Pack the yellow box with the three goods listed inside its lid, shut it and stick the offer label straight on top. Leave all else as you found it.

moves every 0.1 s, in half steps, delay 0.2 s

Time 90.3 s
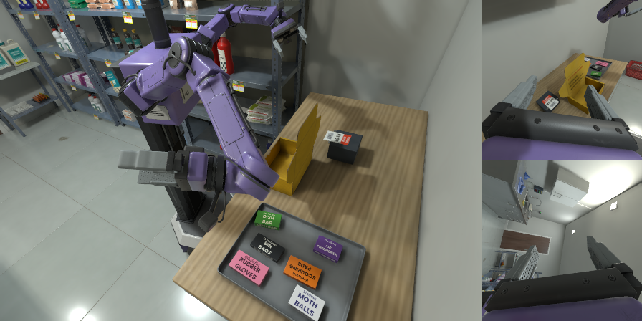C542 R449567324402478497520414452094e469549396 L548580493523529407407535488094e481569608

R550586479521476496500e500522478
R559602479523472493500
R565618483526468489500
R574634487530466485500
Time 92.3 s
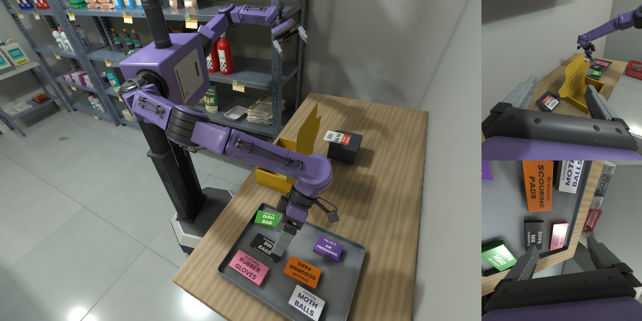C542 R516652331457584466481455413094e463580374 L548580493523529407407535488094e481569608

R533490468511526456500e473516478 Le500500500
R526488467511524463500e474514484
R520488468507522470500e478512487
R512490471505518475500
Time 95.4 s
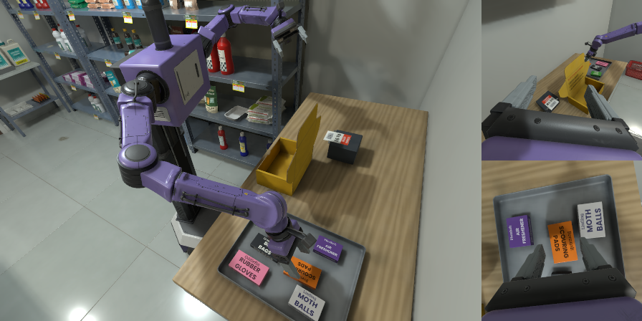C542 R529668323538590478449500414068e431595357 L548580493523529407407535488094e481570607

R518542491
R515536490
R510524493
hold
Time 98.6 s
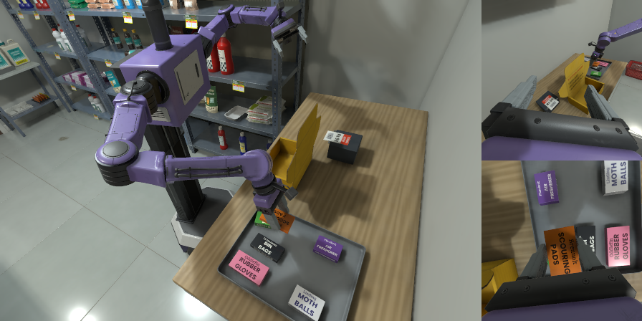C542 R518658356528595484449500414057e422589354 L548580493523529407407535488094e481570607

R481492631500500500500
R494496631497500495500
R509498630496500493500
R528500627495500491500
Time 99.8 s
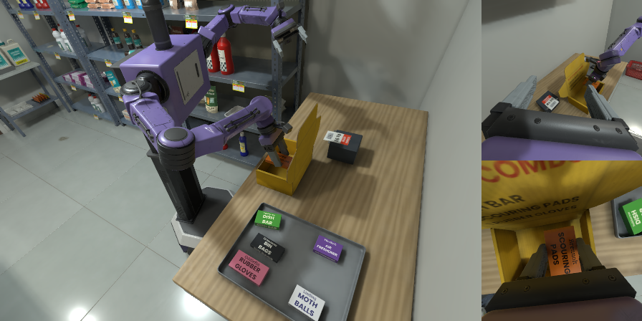C542 R530656419535591479449500414057e454592367 L548580493523529407407535488094e481570608

R540498567
R523498537
R511498517501500497500
R502500504
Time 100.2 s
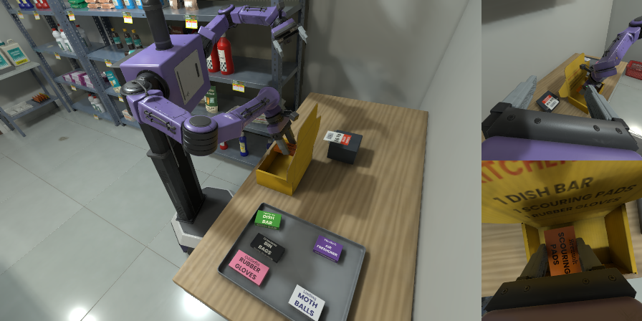C542 R539656434538590477449500414057e467592379 L548580493523529407407535488094e481570608

hold
hold
hold
hold
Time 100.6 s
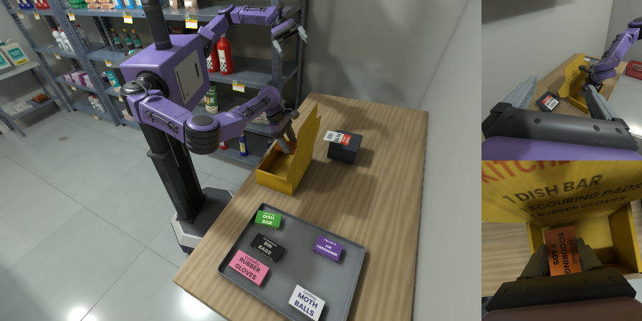C542 R540656435538590478449500414057e469592381 L548580493523529407407535488094e481570608

R510518493
R519540488498500501500
R521570487
R514586493
R505588497
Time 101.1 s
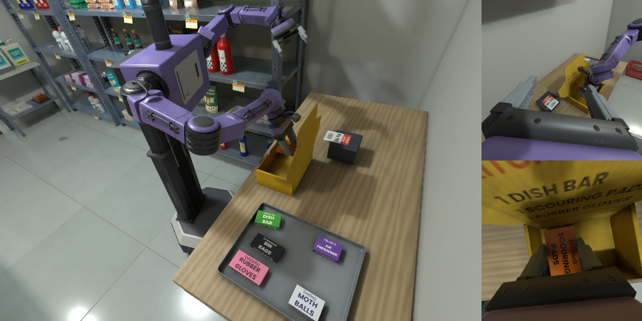C542 R541660434538590477449500414057e469594381 L548580493523529407407535488094e481570608

R500578500
R498562501e496540511
R498546501500500500512
R500528500
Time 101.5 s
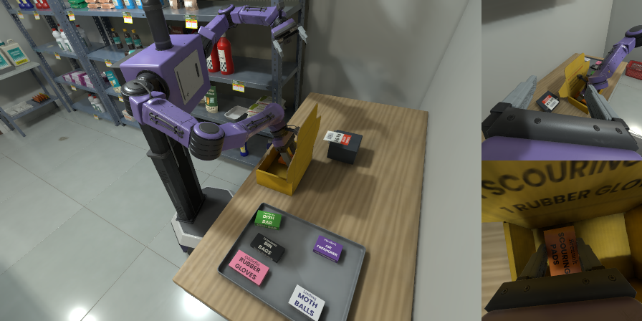C542 R543673433538590477449499414057e470601384 L548580493523529407407535488094e481570608

hold
hold
hold
hold
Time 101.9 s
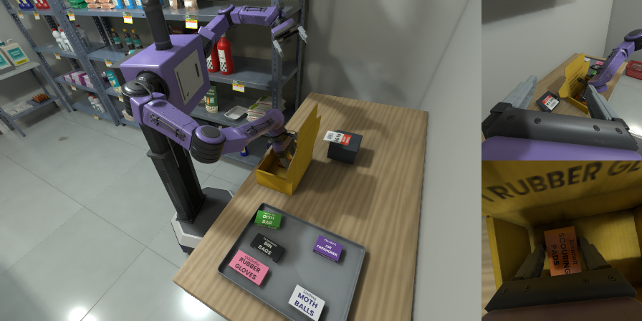C542 R543679433538590477449499414069e469605385 L548580493523529407407535488094e481570608

R496478502
R493452504
R490416507
R485396505
R477388494501500502500
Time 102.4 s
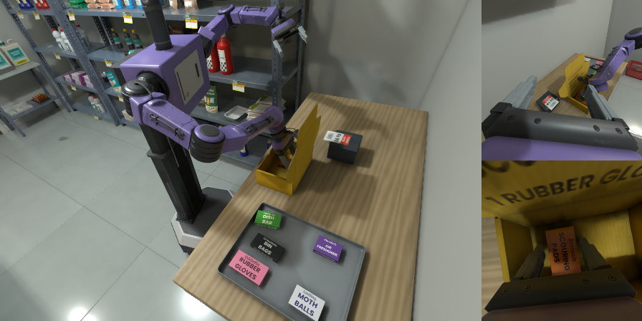C542 R542675433538590477449499414069e469603385 L548580493523529407407535488094e481570608

R464398473
R451432442502500504500
R441466413503500505500
R433494393504500507500
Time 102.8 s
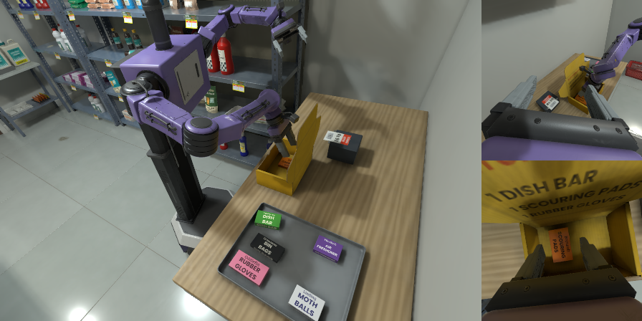C542 R538657432538590477449500414069e468594380 L548580493523529407407535488094e481570608

R432502387504500507500
R432504387504500507500e392502432
R433504388504500507500
R433506388504500507500
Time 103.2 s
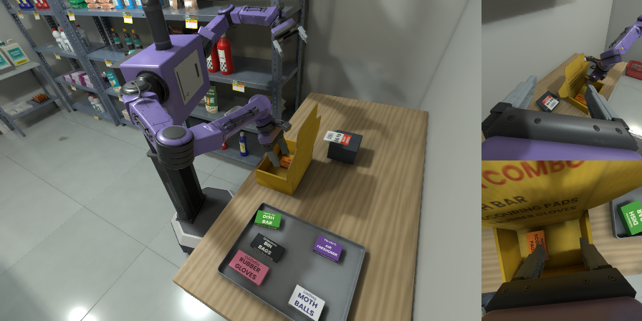C542 R527655414535591479449500414069e454590367 L548580493523529407407535488094e481570608

R433508386
R437510384502502504500
R441512384501502502503
R446516384
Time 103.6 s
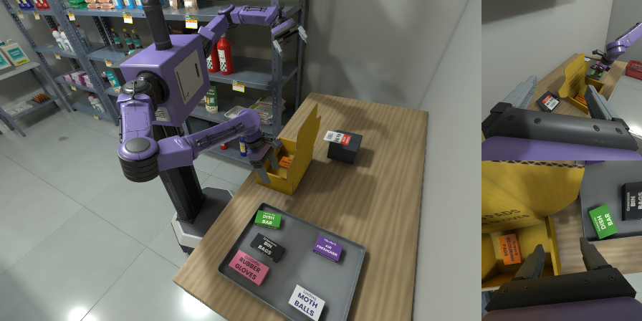C542 R515656395532593481449500414069e434590357 L548580493523529407407535488094e481570608

R449518382
R453520380497500499500
R457522379496500497500
R457524379496500496500
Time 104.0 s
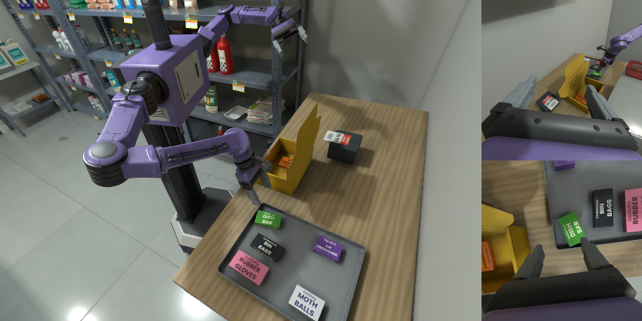C542 R506658375531593482449500414072e415588354 L548580493523529407407535488094e481570608

R457524379497500495500
R457524379497500495500
R457524379497500495503
R458524382496500496500
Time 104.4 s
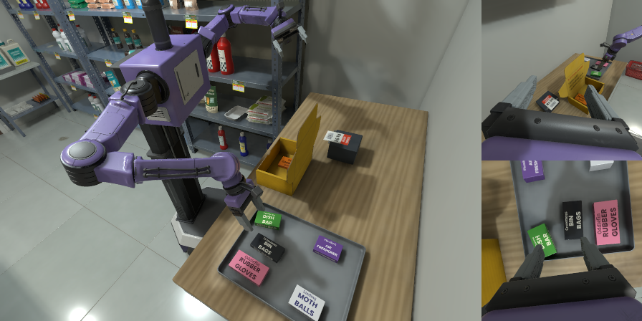C542 R500662357533592480449500414072e402587354 L548580493523529407407535488094e481570608

R459522388496500496500
R467518407
R475512428498500496500
R486506458
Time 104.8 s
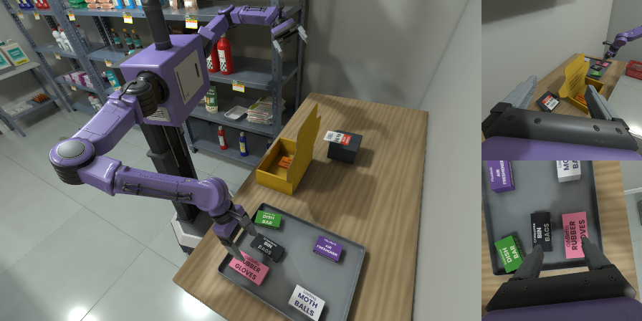C542 R492666334536591478449500414075e395587356 L548580493523529407407535488094e481570608

hold
hold
hold
hold
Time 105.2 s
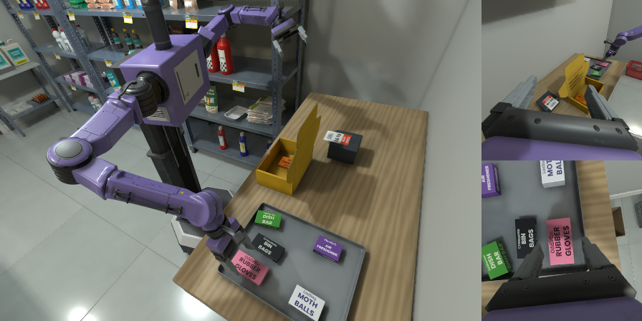C542 R489668327537590478450500414075e393587356 L548580493523529407407535488094e481570608

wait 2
R508516503500508500500
R517532503500514500500
R521546498500514500500
R521546494
R518544491500504500500
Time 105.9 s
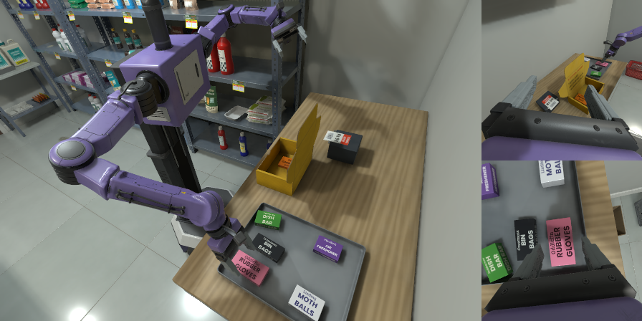C542 R490670327536590477446500416075e395587356 L548580493523529407407535488094e481570608

R515538490
R510526493
hold
hold
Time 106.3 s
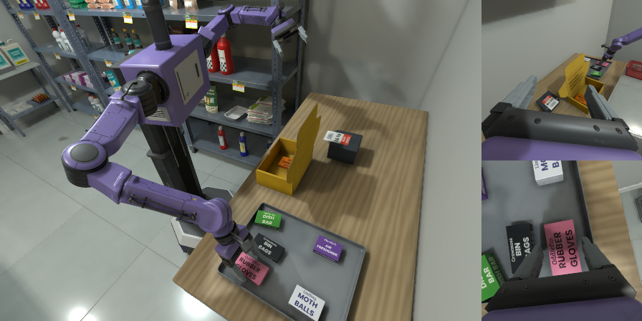C542 R493677326535590475443500418075e401589355 L548580493523529407407535488094e481570608

R500500500500500500497
hold
hold
R500500500500500500497
